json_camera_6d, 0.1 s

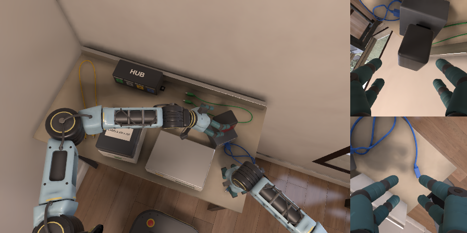R 213 244 962, 0 31 95, 34 89 -29, 30, tips 18 -23 131, 19 23 131, -19 23 131, -19 -23 131. L 149 16 938, 72 6 69, -49 -67 56, 82, tips 19 49 131, 19 -49 131, -19 -49 131, -19 50 131. Base. Camera 1084, 0 -37 -93
{"right": {"position": [0.213, 0.244, 0.962], "rotation": [0.941, -0.322, 0.101, 0.338, 0.895, -0.292], "gripper": 0.030, "thumb": [0.018, -0.023, 0.131], "index": [0.019, 0.023, 0.131], "middle": [-0.019, 0.023, 0.131], "ring": [-0.019, -0.023, 0.131]}, "left": {"position": [0.149, 0.016, 0.938], "rotation": [-0.497, 0.741, 0.452, -0.488, -0.669, 0.561], "gripper": 0.082, "thumb": [0.019, 0.049, 0.131], "index": [0.019, -0.049, 0.131], "middle": [-0.019, -0.049, 0.131], "ring": [-0.019, 0.050, 0.131]}, "base": [0.000, 0.000, 0.000]}

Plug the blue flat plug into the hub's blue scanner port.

{"right": {"position": [0.207, 0.270, 0.959], "rotation": [0.794, -0.584, 0.170, 0.607, 0.743, -0.282], "gripper": 0.030, "thumb": [0.018, -0.023, 0.131], "index": [0.019, 0.023, 0.131], "middle": [-0.019, 0.023, 0.131], "ring": [-0.019, -0.023, 0.131]}, "left": {"position": [0.140, 0.024, 0.951], "rotation": [-0.563, 0.590, 0.579, -0.427, -0.807, 0.407], "gripper": 0.082, "thumb": [0.019, 0.049, 0.131], "index": [0.019, -0.049, 0.131], "middle": [-0.019, -0.049, 0.131], "ring": [-0.019, 0.049, 0.131]}, "base": [0.000, 0.000, 0.000]}
